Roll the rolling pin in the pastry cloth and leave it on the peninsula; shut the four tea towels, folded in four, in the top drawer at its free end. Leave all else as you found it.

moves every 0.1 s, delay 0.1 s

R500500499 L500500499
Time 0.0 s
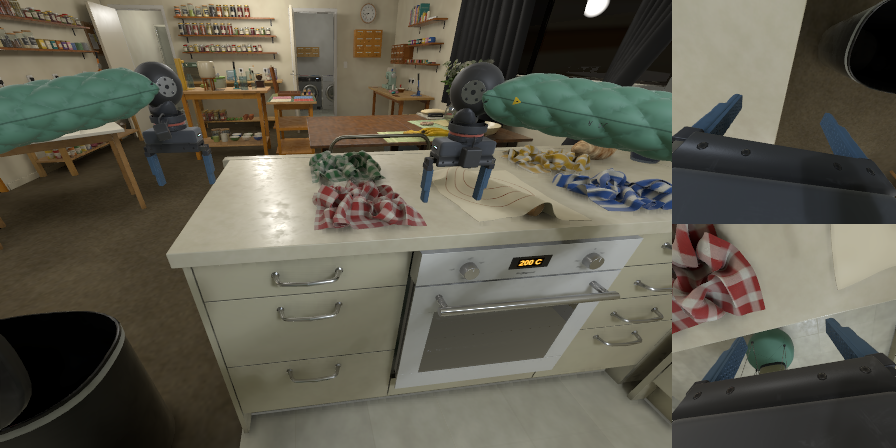C531 R562566387500600500599500510110e665531318 L405566408500600500401500490110e334531305 E495531

R500499499 L500499499
R500497499e498497502 L500497499e502497503
R500493499e498493502 L500493499e502493503
R500488499e498488503 L500489499e502489503
R500485499e498485503 L500485499e502486503
R500482499e498481503 L499482499e502482503
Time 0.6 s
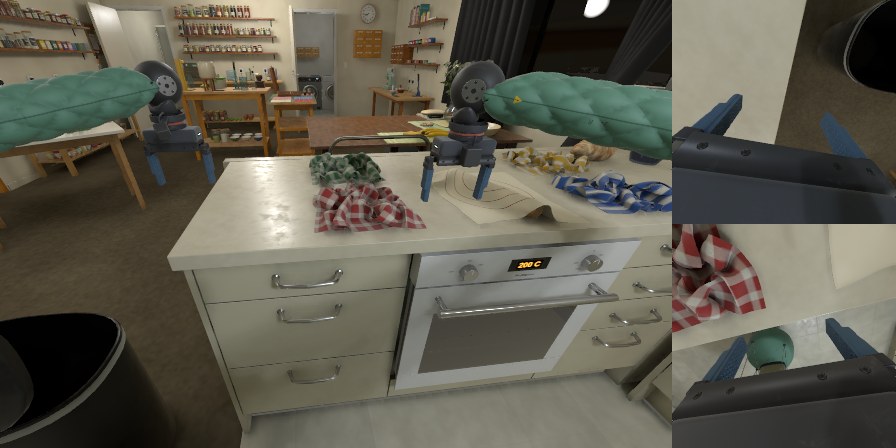C531 R562566387500600500599500510110e665531318 L405566408500600500401500490110e334530305 E495531

R500480499e498479503 L500479498e502480503
R500475499e498476503 L500475499e502477503
R500473498e498476503 L500473499e503476503
R500473499e497476503 L500474499e503476503
R500476499e497477503 L500476499e502478503
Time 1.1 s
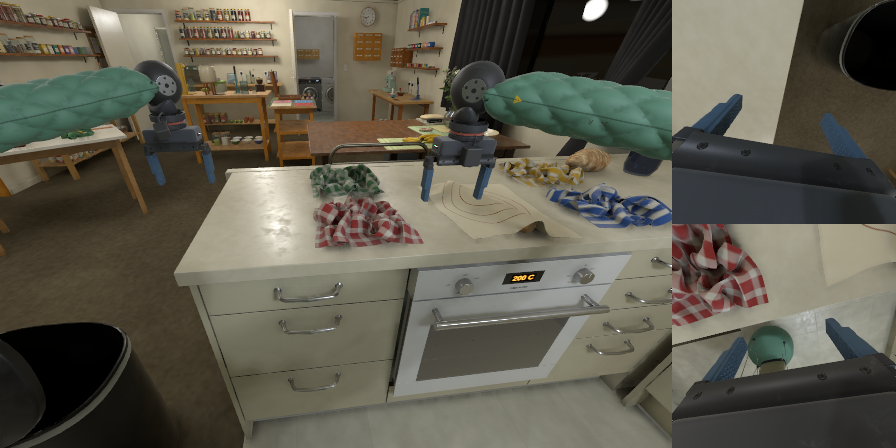C531 R562566387500600500599500510110e665531318 L405565408500600500401500490110e334530305 E495531

R499478499e498478503 L500478499e502479503
R499478499e498478503 L499478499e502478503
R500478499e498478503 L500478499e502478503
R500478498e498477502 L500477498e502478503
R500478498e498478502 L500477498e502479503
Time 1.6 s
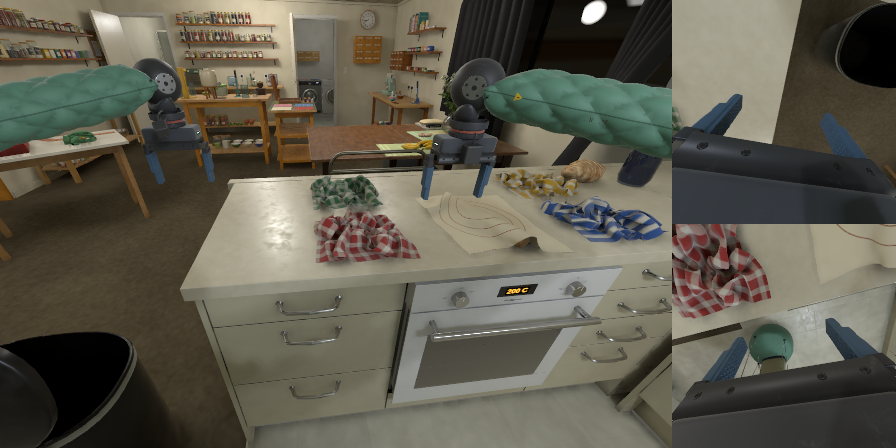C531 R562565387500600500599500510110e664531318 L405565408500600500401500490110e334530305 E495531

R500479499e498479503 L500479499e502479503
R500478499e498478503 L500479499e502478503
R500477499e498477503 L500477499e502478503
R500475499e498476503 L499475499e502477503
R500477499e498477503 L500477499e503477503
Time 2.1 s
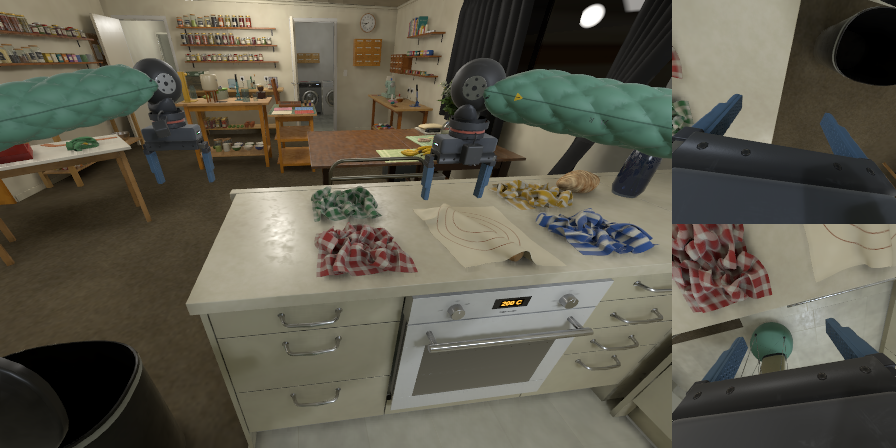C531 R562565387500600500599500510110e664531318 L405564408500600500401500490110e334530305 E495531

R500478499e498477503 L500478499e503478503
R500480498e498479503 L500480498e502480503
R499479498e498479503 L500479499e502479503
R499477499e498477503 L500476499e503477503
R500478499e498478503 L500478499e503479503
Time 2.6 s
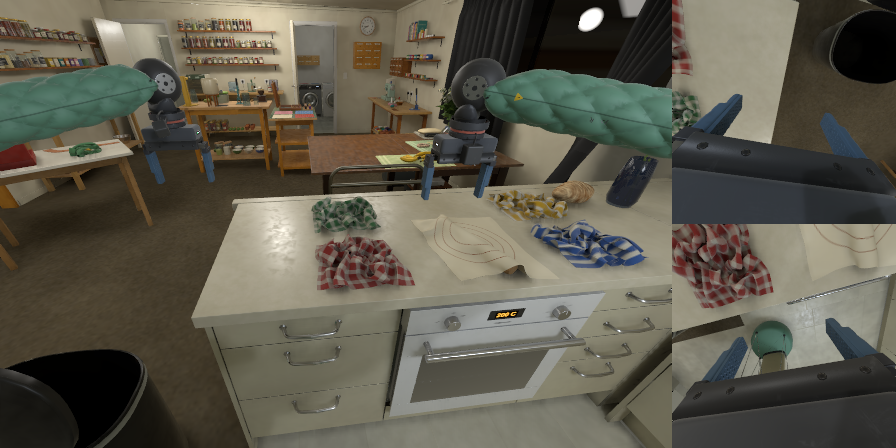C531 R562565387500600500599500510110e664531318 L405565408500600500401500490110e334530305 E495531

R500480499e498480503 L500480498e502481503
R500480499e498480503 L500480499e502481503
R500478499e498479503 L499478499e502479503
R500478498e498478503 L500479499e502479503
R500478498e498478503 L500478498e502478503
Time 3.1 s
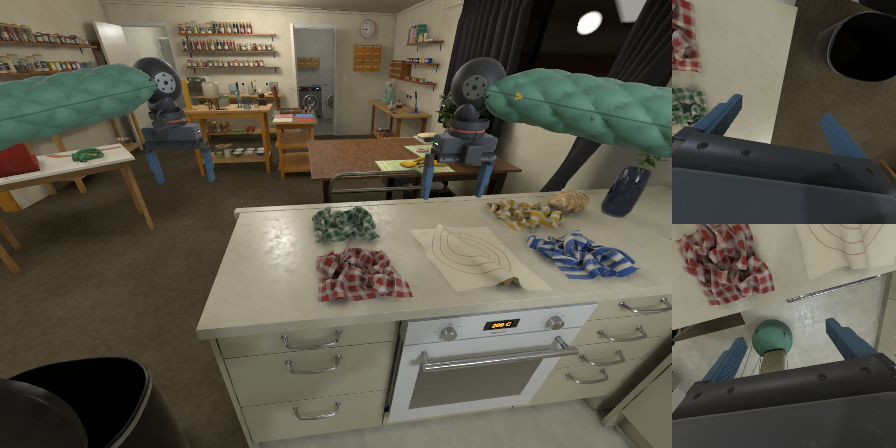C531 R562565387500600500599500510110e664531317 L405564408500600500401500490110e334530305 E495531

R500477499e498477503 L500477498e503477503
R500480499e498479503 L500479498e503479503
R500480499e498480503 L500480499e503481504
R499480499e498479503 L500480499e503481504
R499479499e498479503 L500479499e503480504
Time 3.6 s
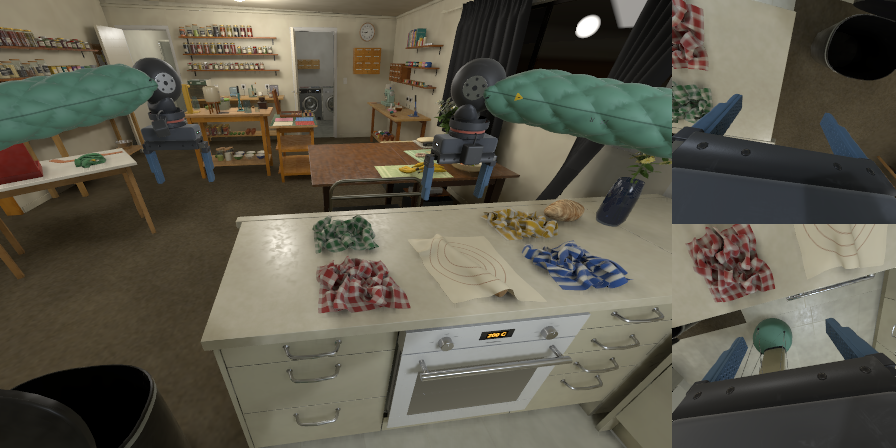C531 R562565387500600500599500510110e665531317 L405564408500600500401500490110e334530305 E495531

R500480498e498480503 L500480498e502480503
R500481498e498480503 L499481498e502480503
R500482498e498479503 L499482499e502480503
R500486499e498482503 L500486499e502483504
R500490499e498487503 L500490499e502488504
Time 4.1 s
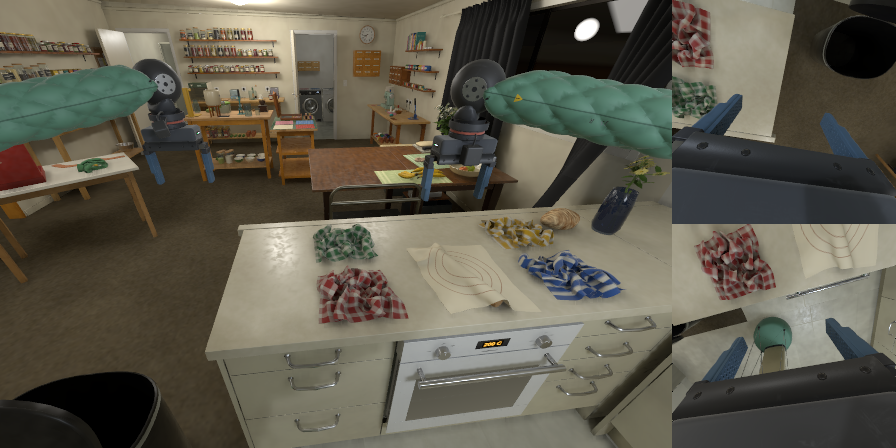C531 R562566387500600500599500510110e665531317 L405565408500600500401500490110e334530304 E495531

R500493499e498493503 L500494499e503493504
hold
L500499498
hold
hold
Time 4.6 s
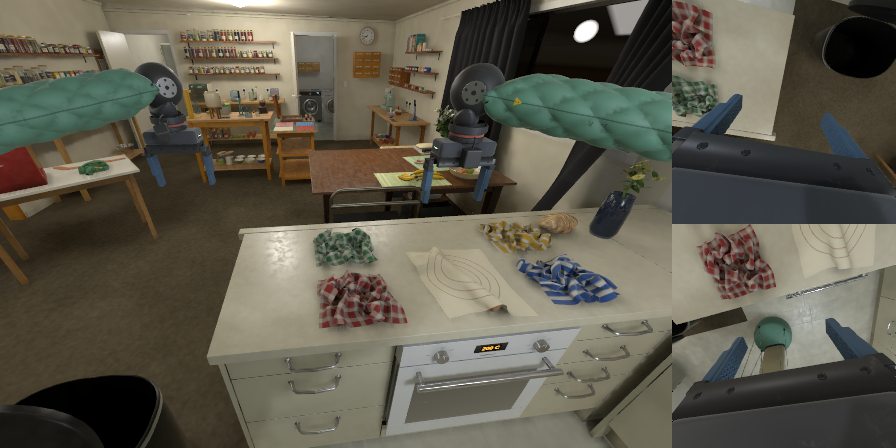C531 R562567387500600500599500510110e665531317 L405566408500600500401500490110e334531304 E495531

hold
E498502
E482513
E455532
E431549
E424554
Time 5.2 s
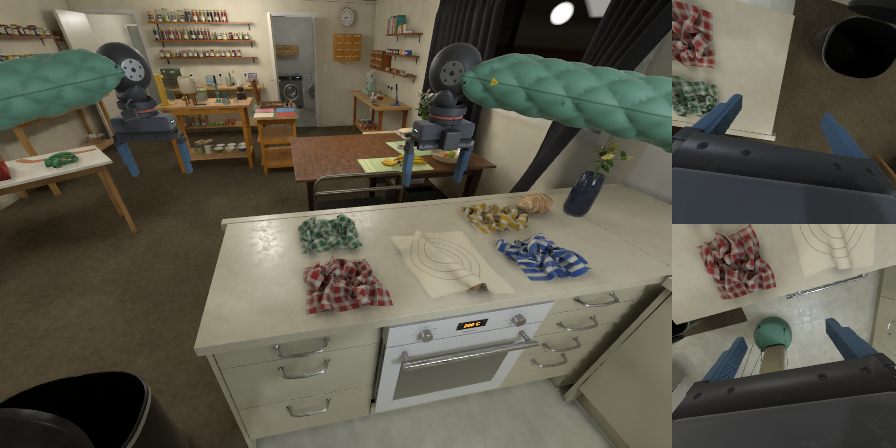C535 R546565393500600500598500520110e655530334 L388564398500600500402500480110e327529288 E489535

E441542
hold
hold
hold
hold
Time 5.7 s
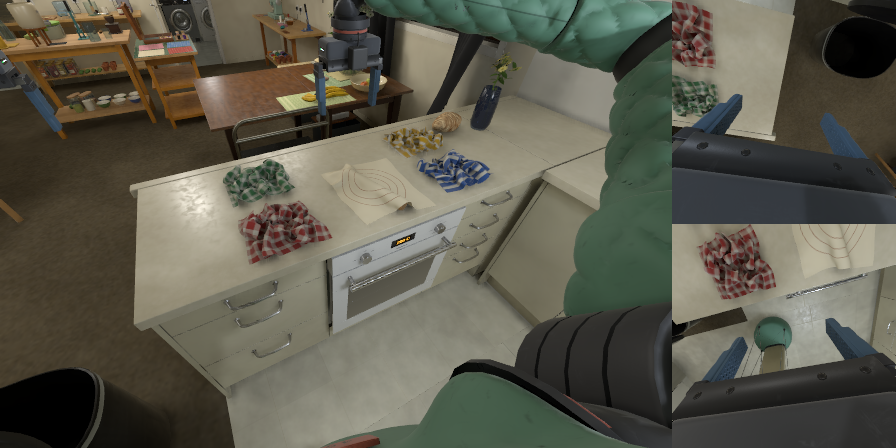C545 R504561401500600500590500543110e624526370 L349561367500600500410500457110e318525246 E475545

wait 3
E488505
E462517
E427532
E395547
E376555
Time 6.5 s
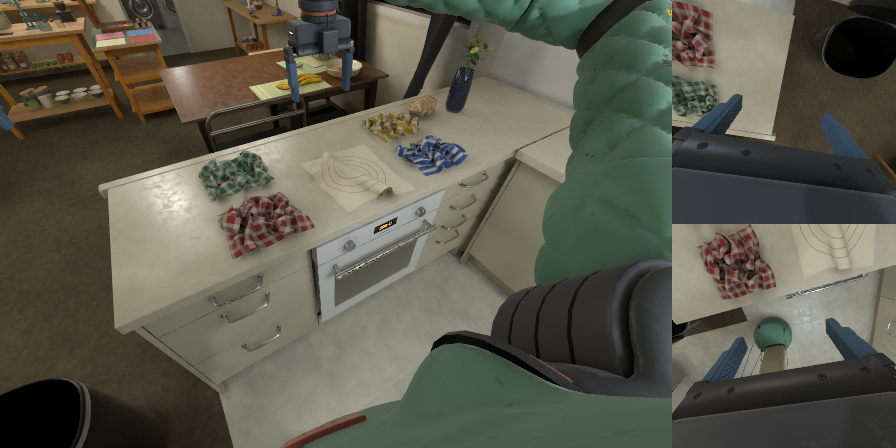C548 R482560401500600500584500554110e606525385 L333559348500600500416500446110e317524224 E468548

E374556
E390549
E421535
hold
hold
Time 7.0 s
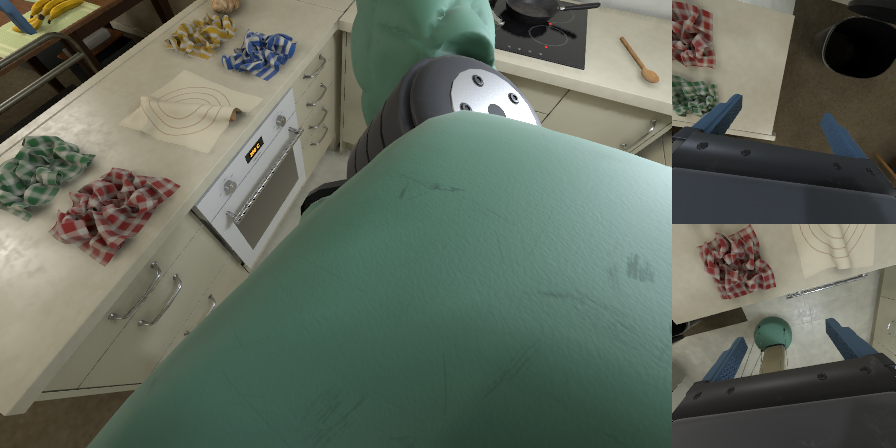C563 R389555366500600500539500592110e500520422 L296555239500600500461500408110e351519127 E434563

hold
hold
hold
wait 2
E504493
E517472
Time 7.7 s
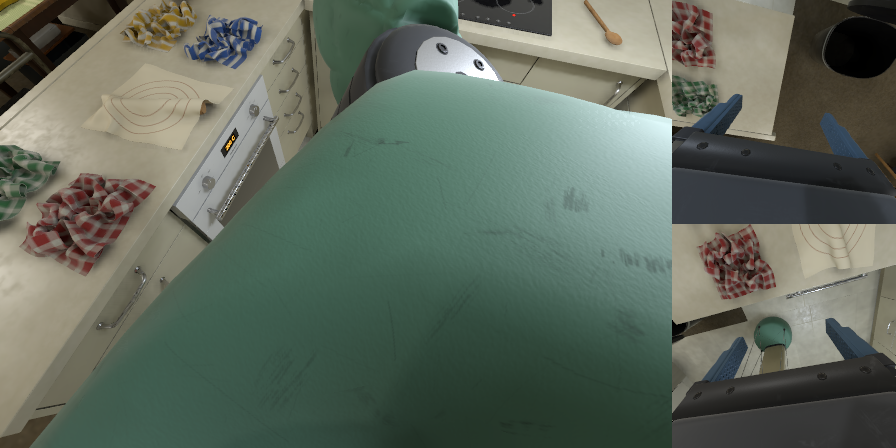C565 R381555359500600500533500594110e488519422 L296554226500600500467500406110e359519118 E430565

E535440
E555405
E571377
E581361
E584357
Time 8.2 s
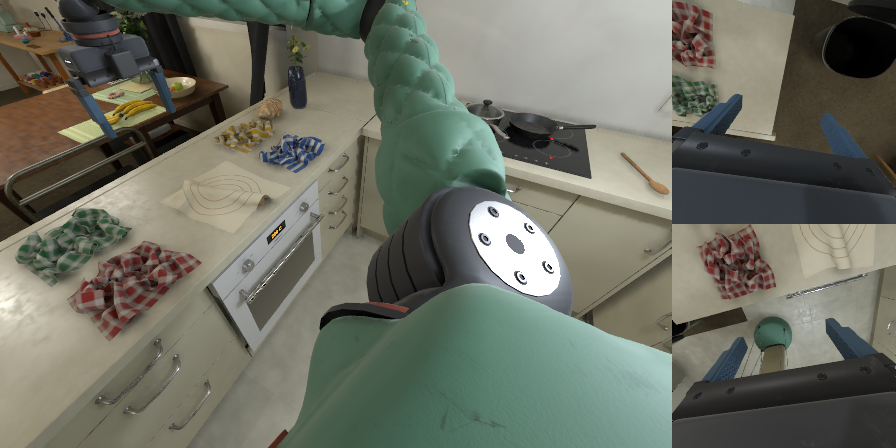C537 R420564380500600500558500582110e540529411 L301563275500600500442500418110e332528154 E446537

E578367
E564390
E544424
hold
hold
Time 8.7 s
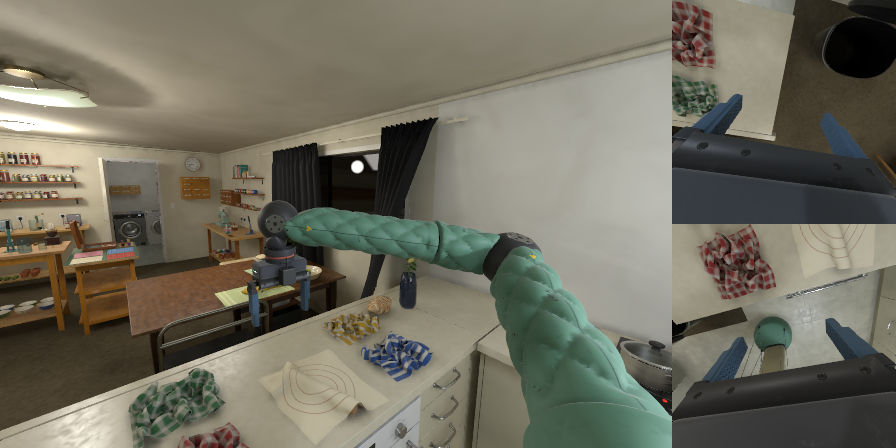C506 R472577395500600500581500559110e596542387 L326576333500600500419500441110e318541209 E464506

hold
hold
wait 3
B500499500
B502495500
B504489500
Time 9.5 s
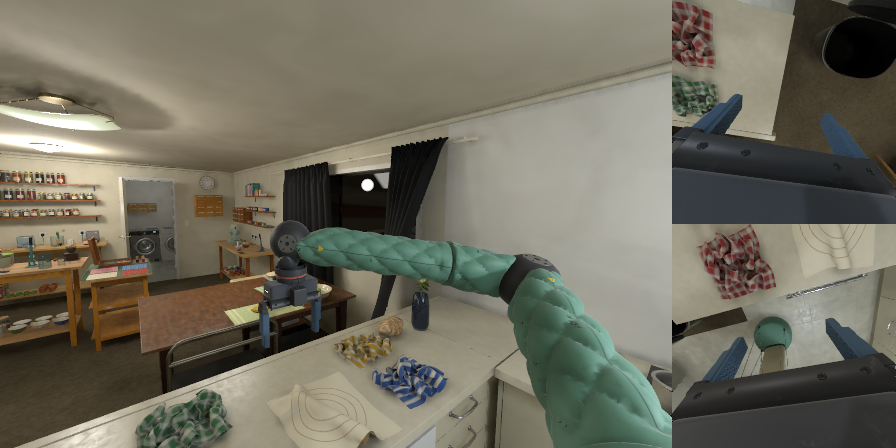C505 R474577396500600500581500558110e598542386 L328577336500600500419500442110e317541211 E465505

B505483500
B507477500
B509472500
B511467500
B512462500
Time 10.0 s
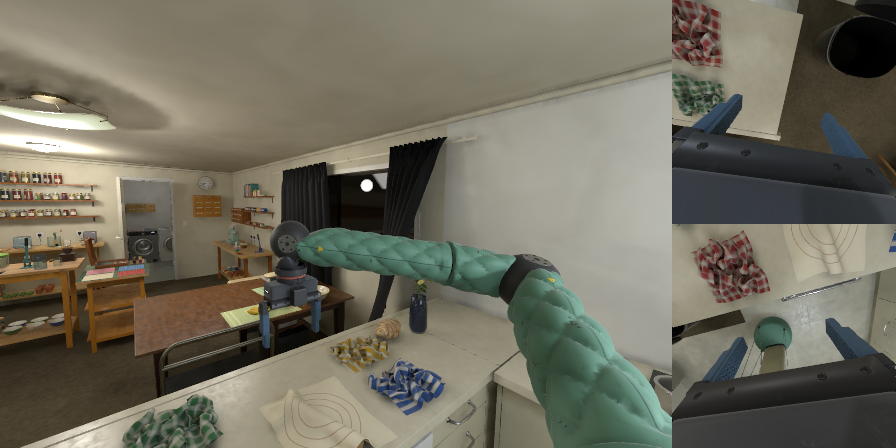C505 R474577396500600500581500558110e598542387 L328577336500600500419500442110e318541212 E465505

B513457500
B514453500
B516449500
B517446500
B518444500
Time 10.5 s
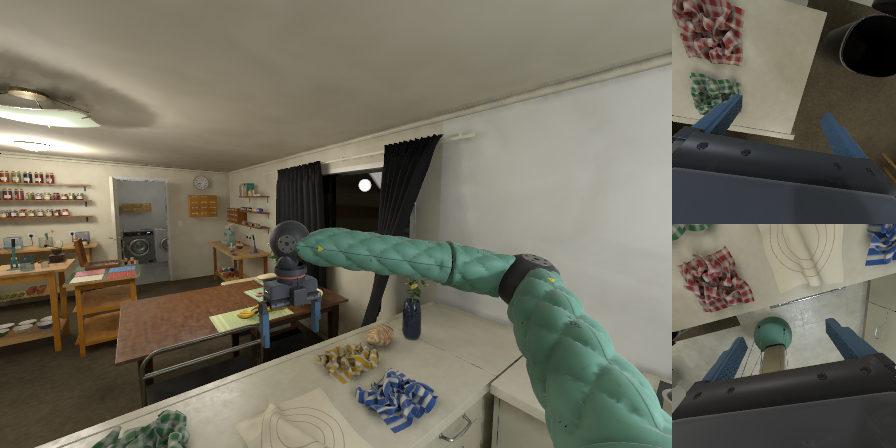C505 R474577396500600500581500558110e598542387 L328577336500600500419500442110e318542212 E465505

B519441500
B519439500
B519438499
B520437500
B519439500
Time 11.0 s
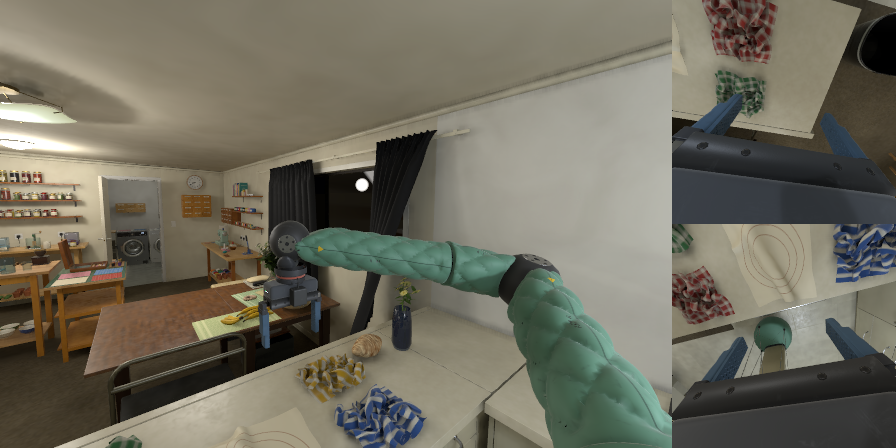C505 R474577396500600500581500558110e598542387 L328577336500600500419500442110e318542211 E465505

B519439500
B519439500
B519442500
B518444499
B517447499
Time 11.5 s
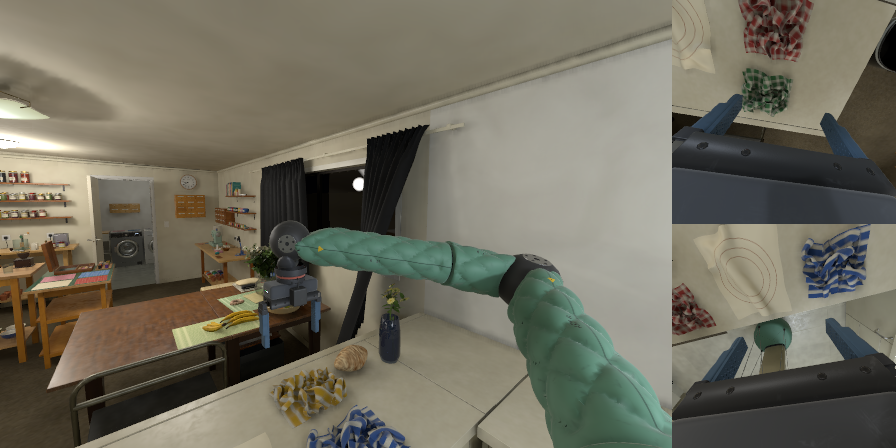C505 R473577396500600500581500558110e598542389 L327576336500600500419500442110e318542214 E465505

B516450500
B515454501
B513459500
B511462499
B510467499
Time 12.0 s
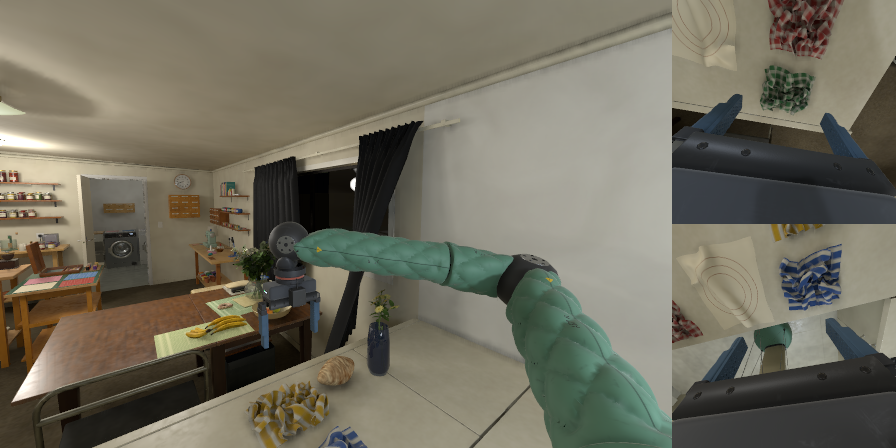C505 R473578396500600499581500558110e598542386 L327578336500600500419500442110e318542212 E465505

B508474500
B506479500
B505484500
B503490500
hold
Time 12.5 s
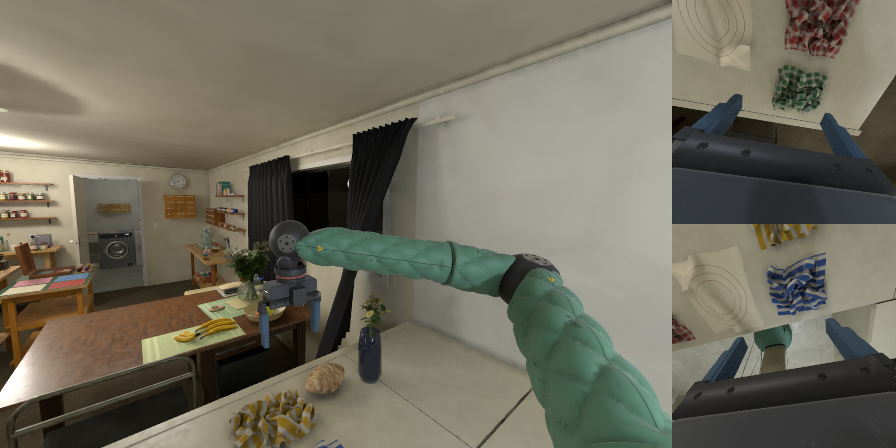C505 R473577395500600500581500558110e597542386 L327577335500600500419500442110e317542210 E465505

hold
hold
hold
hold
hold
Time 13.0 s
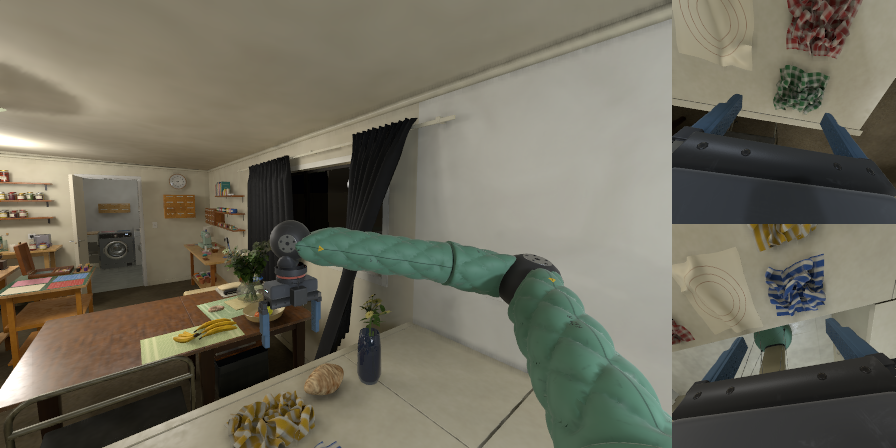C505 R474577396500600500581500558110e598542386 L328577336500600500419500442110e317541211 E465505

E502503
E514520
E535550
E560585
E581615
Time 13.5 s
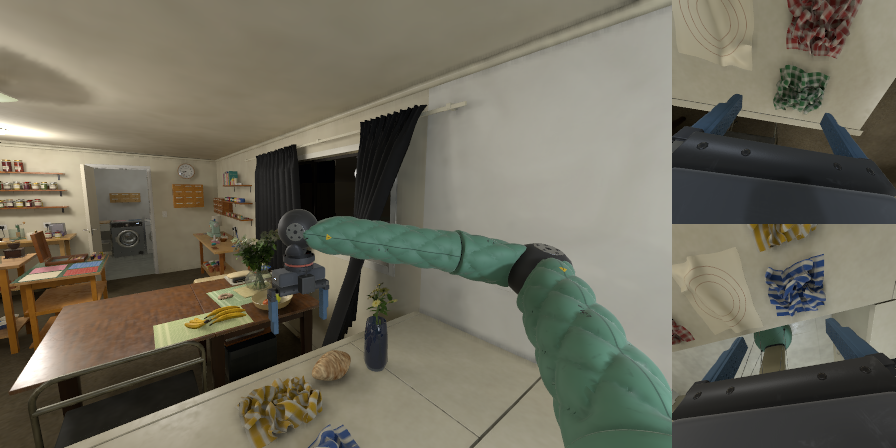C511 R486575397500600500585500552110e610540378 L336574348500600500415500448110e317539224 E469511

E592632
E592632
E581617
E560586
hold
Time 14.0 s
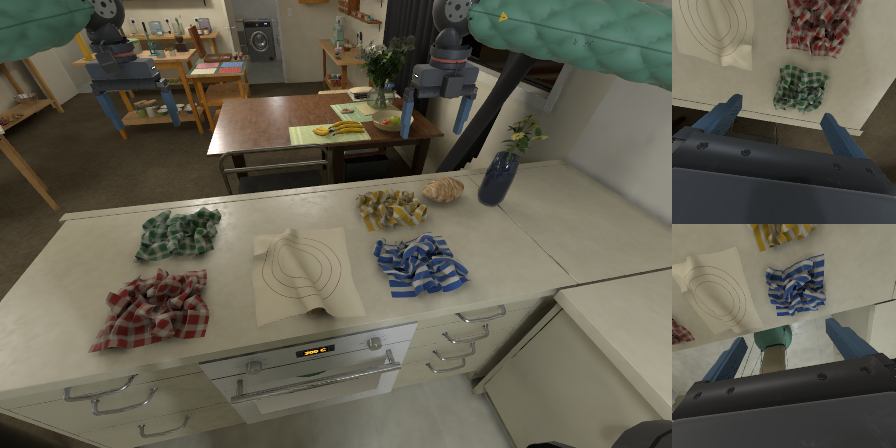C545 R556561392500600500599500514110e661526325 L399561407500600500401500486110e331525301 E493545

hold
hold
hold
hold
hold
hold
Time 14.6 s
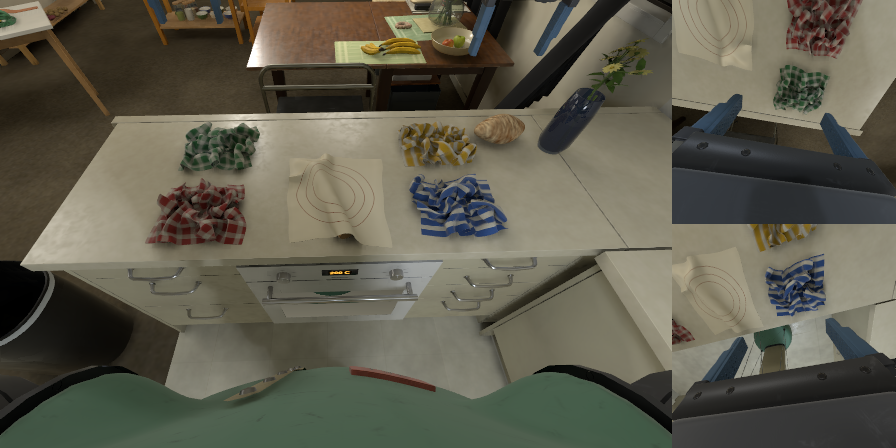C555 R575557386500600500600500502110e672522308 L421557420500600500400500498110e341522323 E500555

R491515506500500500495 L508515500500500500495
R483530514500500500489 L516530501500500500489
R478539519 L520540503
R478538519500500500495e484508525 L520538504500500500484e511512514
R478538517e483508525 L520538502e511511513
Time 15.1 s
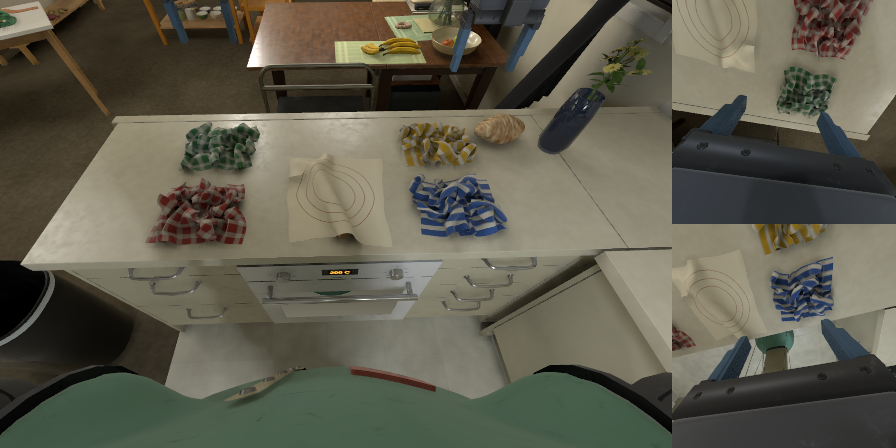C555 R569569392500600499600500501094e668525314 L427569421500600500400500498094e343526327 E500555

R479536516501500500494e483508524 L520536501501500500494
R479537516 L520537501
R479537517501500500495 L519536502500500499495
R479538518 L519538502500500499500
R479536518501500500494 L520537503500500500494e515515515
